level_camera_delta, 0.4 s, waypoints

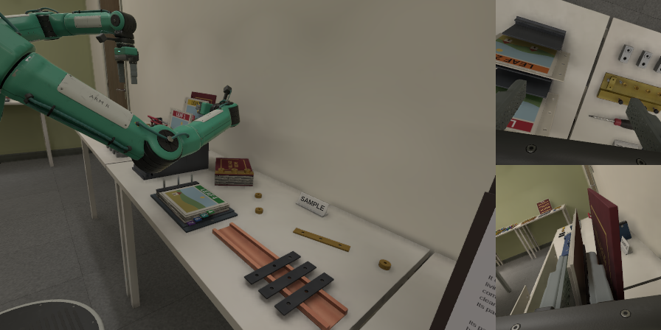R -189 125 1122, -62 0 78, 76 21 61, 18. L -484 32 1113, 0 100 0, -71 0 71, 110. Base. Camera 395, 2 31 95, 100 -6 0

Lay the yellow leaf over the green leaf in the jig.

R500500500500500500482 L500500500500500500500 B500500500
